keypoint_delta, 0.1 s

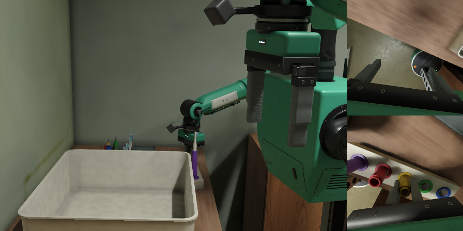R 79 545 1547, 0 100 1, -62 0 79, 22. L 135 132 526, 0 100 0, -23 0 97, 110. Base. Camera 606, 1 23 97, 100 -2 0

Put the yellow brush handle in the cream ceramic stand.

R499500501509499489495500508 L500500500 B500500500
